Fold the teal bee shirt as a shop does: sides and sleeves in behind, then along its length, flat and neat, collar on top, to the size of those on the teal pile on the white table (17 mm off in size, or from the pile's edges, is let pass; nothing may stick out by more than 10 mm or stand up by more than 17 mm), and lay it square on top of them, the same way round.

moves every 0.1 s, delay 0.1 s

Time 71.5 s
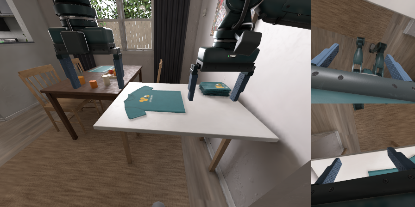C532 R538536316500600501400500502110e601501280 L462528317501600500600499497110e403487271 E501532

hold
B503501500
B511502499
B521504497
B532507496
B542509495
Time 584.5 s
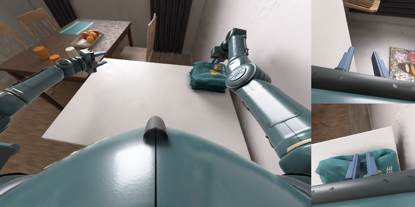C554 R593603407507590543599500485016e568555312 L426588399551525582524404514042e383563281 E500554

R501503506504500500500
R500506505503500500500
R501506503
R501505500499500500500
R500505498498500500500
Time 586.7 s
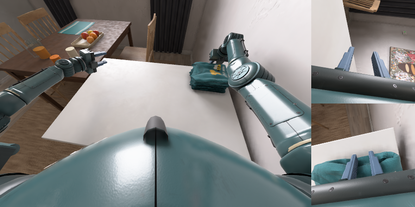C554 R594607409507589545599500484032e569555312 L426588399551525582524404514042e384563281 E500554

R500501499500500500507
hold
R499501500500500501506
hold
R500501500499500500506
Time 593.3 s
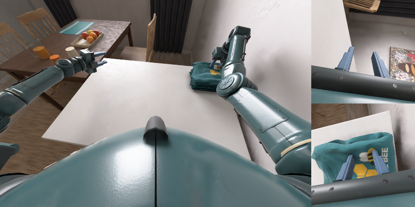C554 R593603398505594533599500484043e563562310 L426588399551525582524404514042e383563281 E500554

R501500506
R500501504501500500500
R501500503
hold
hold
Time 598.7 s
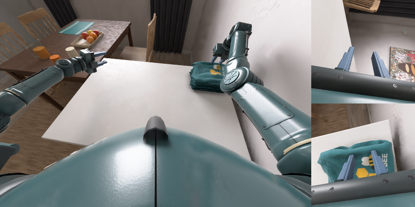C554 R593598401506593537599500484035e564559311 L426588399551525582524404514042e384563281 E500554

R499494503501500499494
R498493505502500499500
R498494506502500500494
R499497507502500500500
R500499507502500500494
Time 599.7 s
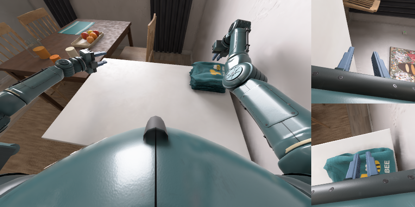C554 R593596407507590543599500484015e566555312 L426588399551525582524404514042e383563281 E500554

R500501500
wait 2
R500501500
R500502499
R500504498
R499505498499500500500
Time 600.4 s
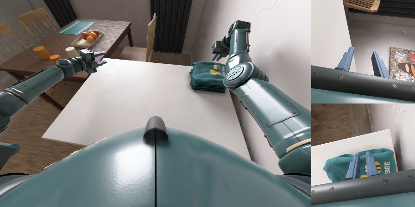C554 R593597406507590543599500484015e565556312 L426588399551525582524404514042e383563281 E500554

R499506499
R500505499
R501506499
R500506501
R500506502
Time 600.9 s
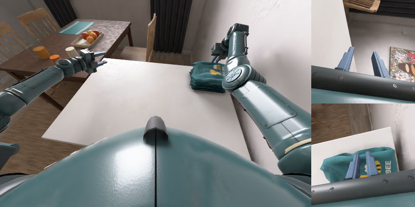C554 R593599406507590542599500484015e565557312 L426588399551525582524404514042e383563281 E500554

R501505503500500500497
R501505504501500500500
R501505503
R500506502
R500506501
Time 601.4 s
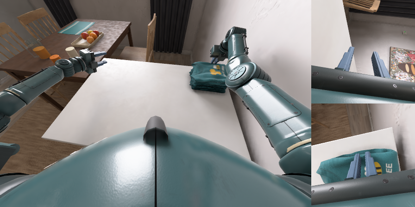C554 R593603407507590543599500484012e568555312 L426588399551525582524404514042e383563281 E500554

R501505501
R500505500
R500504500
R499504500
hold
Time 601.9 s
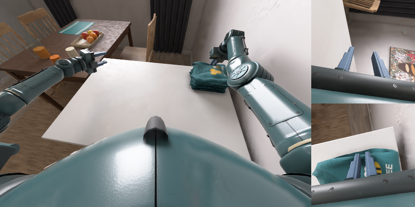C554 R593605408507590543599500484012e569554312 L426588399551525582524404514042e384563281 E500554

hold
R500501500
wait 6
R500501499
hold
R499501498499500500500
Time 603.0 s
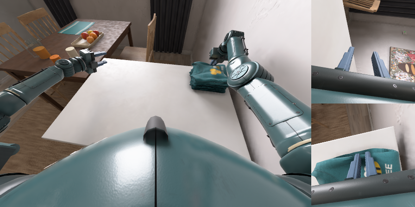C554 R593606408507590543599500484012e568555312 L426588399551525582524404514042e384563281 E500554

hold
R500501498
R500501498
R499501498499500500500
hold
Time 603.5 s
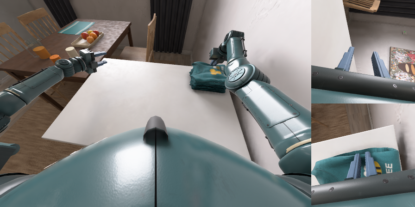C554 R593606407507590542599500484012e567557311 L426588399551525582524404514042e384563281 E500554

hold
hold
hold
R501501501
R501501502501500500500
R501500502
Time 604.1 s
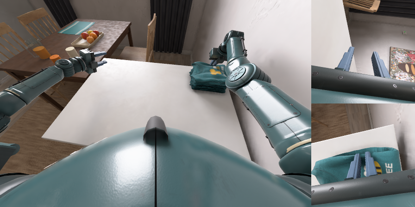C554 R593606407507590542599500484012e568556312 L426588399551525582524404514042e384563281 E500554

R500500502501500500500
R501500503501500500500
R500500503502500500500
R501500503
R500501502
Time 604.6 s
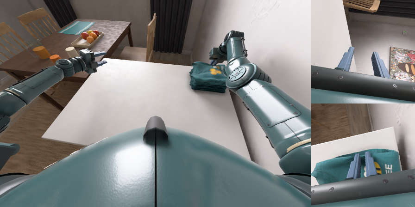C554 R593606408507589544599500484012e568556312 L426588399551525582524404514042e383563281 E500554

R501500502
hold
hold
hold
R500500500501500500508
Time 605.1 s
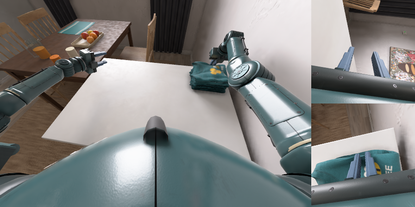C554 R593606409507589544599500484012e569554312 L426588399551525582524404514042e384563281 E500554

hold
hold
hold
R500500500499500500506
hold
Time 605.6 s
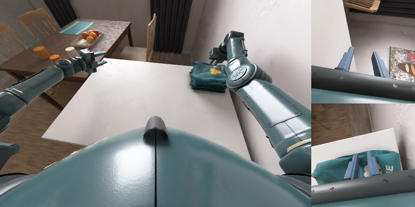C554 R593606409507589545599500484026e568555312 L426588399551525582524404514042e384563281 E500554

R500500500500500500500
R500501500
R500501500500500500507
hold
hold
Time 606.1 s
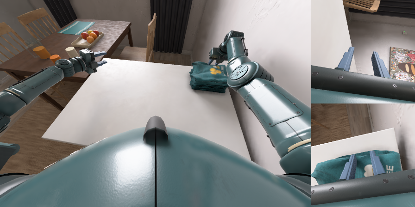C554 R593606409507589545599500484033e569555312 L426588399551525582524404514042e384563281 E500554

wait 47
R500500500500500500506
hold
hold
R500501500
R500501500500500500507
hold
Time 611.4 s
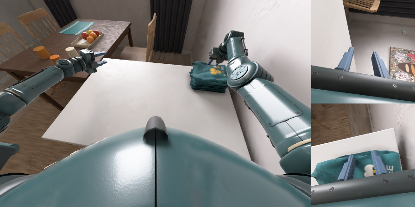C554 R593606409507589545599500484039e568555312 L426588399551525582524404514042e384563281 E500554

hold
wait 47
R500500500500500500506
hold
hold
R500501500
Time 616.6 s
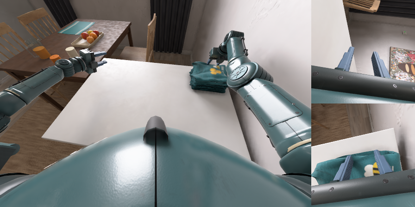C554 R593605409507589545599500484051e568555312 L426588399551525582524404514042e384563281 E500554

R500501500500500500506
hold
hold
hold
R500500500500500500507
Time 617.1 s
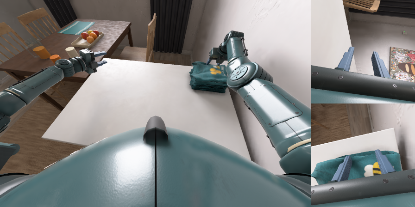C554 R593606409507589545599500484057e568555312 L426588399551525582524404514042e384563281 E500554

hold
hold
hold
R500501500500500500506
hold
hold
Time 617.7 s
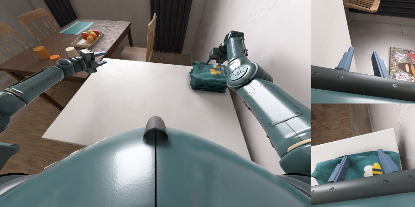C554 R593606409507589545599500484070e568555312 L426588399551525582524404514042e383563281 E500554

R500500500
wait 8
R500498500
R500495500
R499492500
R500490500
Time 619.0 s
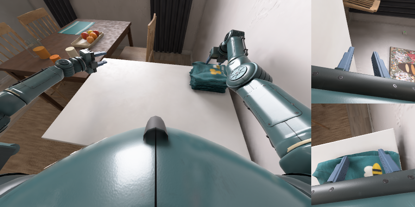C554 R593604408507589545599500484070e568555312 L426588399551525582524404514042e383563281 E500554

R500489500
R500488500
R500488499499500500500
R500488498
R500489496498500500500
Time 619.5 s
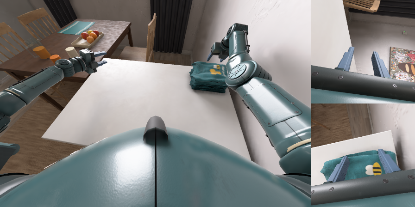C554 R593598408507589544599500484070e567554312 L426588399551525582524404514042e384563281 E500554

R499491494
R499493495499500500500
R499496496499500501500
hold
R500500499
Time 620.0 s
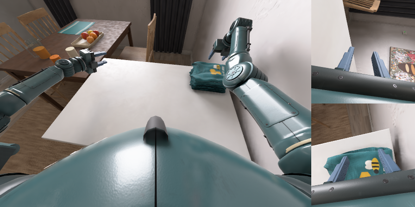C554 R593594406506590542599500484070e565555312 L426588399551525582524404514042e384563281 E500554

hold
hold
R498500503501500499496
R497500507502500499500
R495501510504500499494
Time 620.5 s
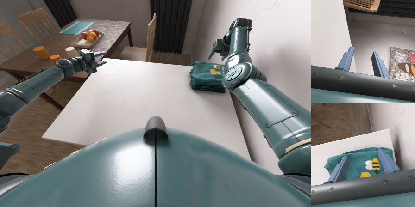C554 R592594407507590543599500484066e565555312 L426588399551525582524404514042e383563281 E500554

R496501513506500499494
R496503514507500499494
R498504515508500499494
R499507515508500499494
R502508514508500499494
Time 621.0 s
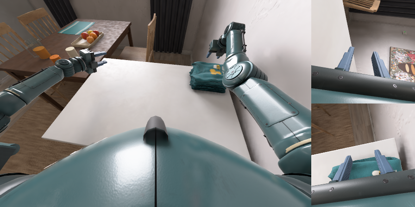C554 R590596415509583555599500484052e565554312 L426588399551525582524404514042e384563281 E500554

R502511510507500499494
R501514506505500499496
R500516503504500499500
R500516501
R499516499
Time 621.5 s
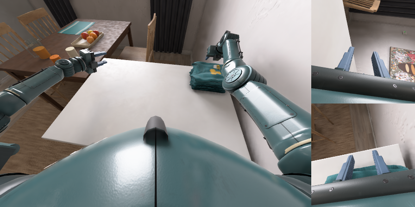C554 R591604418510578562599500484044e566558311 L426588399551525582524404514042e383563281 E500554

R500513498
R500510497499500501500
R499507497
R500504498
R499502499
